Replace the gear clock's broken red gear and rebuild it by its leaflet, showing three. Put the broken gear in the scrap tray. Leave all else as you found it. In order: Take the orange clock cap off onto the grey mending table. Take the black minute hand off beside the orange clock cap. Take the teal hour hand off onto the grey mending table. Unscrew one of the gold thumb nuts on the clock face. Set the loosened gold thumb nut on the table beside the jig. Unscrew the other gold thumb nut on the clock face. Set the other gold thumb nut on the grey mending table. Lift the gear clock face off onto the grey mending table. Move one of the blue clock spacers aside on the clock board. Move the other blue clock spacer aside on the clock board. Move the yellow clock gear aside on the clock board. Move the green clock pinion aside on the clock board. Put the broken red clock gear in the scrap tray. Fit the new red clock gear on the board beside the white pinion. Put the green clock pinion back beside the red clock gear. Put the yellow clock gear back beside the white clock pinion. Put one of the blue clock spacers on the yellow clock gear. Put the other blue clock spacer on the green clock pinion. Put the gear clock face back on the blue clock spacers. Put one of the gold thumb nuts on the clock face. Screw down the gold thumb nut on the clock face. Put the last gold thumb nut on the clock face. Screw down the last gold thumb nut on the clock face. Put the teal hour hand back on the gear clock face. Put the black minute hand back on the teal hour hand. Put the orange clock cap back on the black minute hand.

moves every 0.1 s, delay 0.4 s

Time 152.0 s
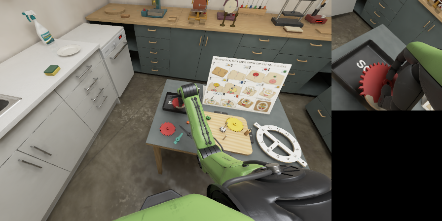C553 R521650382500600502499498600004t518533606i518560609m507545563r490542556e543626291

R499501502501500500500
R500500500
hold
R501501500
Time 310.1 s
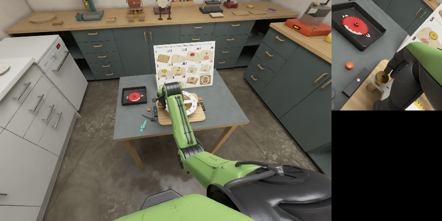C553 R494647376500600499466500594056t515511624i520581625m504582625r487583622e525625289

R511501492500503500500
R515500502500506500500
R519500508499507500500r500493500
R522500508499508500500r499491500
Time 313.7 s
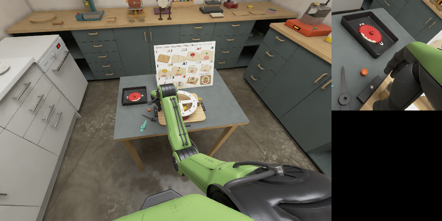C553 R486646372500600500456500590057t515511624i521582625m504583625r488583622e520625288

R521501508499508500500r499491500
R524501506500508500500r500492500
R523500506500508500500m499492499r500498500
R514500510m500493499r500501500
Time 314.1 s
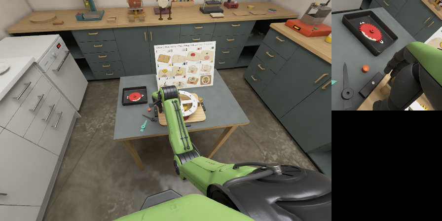C553 R490646370500600501459499591058t515511624i521583625m504585626r488589622e522626285

R503501514i498491500m500498500r500503500
R487500508500496500500i499493500m500501500r500502500
R476500497500492500500i500499500
R471499489500490500500
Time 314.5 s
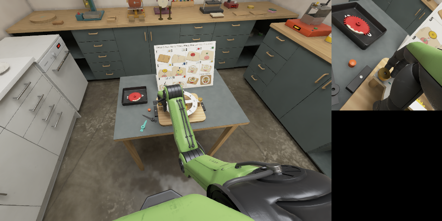C553 R497646373500600500469500595060t515511624i522589625m504583625r487581622e526627286

R475499486500490500500
R488500484500493500500
R501500485500498500500i500501500
R511501493500503500500
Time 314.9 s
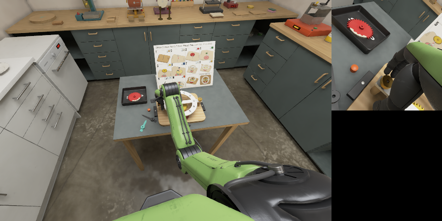C553 R491647375500600500463500593056t515511624i520581625m504583625r487583622e523625289

R515500502500506500500
R519500507500507500500r499493500
R521500508500508500500r499491500
R524501507499509500500m499495500r500492500
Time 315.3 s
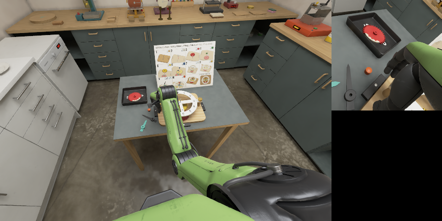C553 R487646369500600500456500590057t515511624i521582625m504583625r487588622e520626285

R523501506499508500500m499492500r500498500
R514501510i499494500m500493500r500501500
R504500514500502500500i499491500m500498500r500503500
R498499512i499493500m500501500
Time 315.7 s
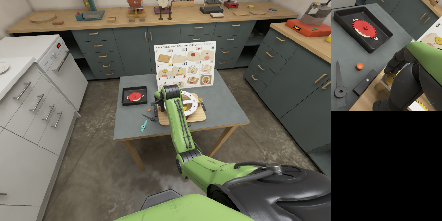C553 R493646372500600501464499593062t515511624i521585625m504589625r487582622e524626285

Ri500499500
R500500501i500501500
hold
R499500499
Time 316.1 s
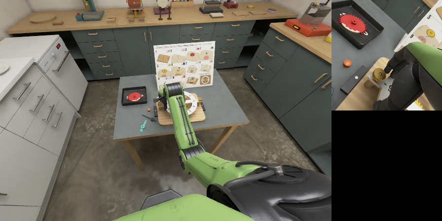C553 R497646377500600500470500595056t515511624i521582625m504581625r487583622e526625289

R488500497500496500500
R477500493500491500500
R471500489500489500500
R474500486500490500500
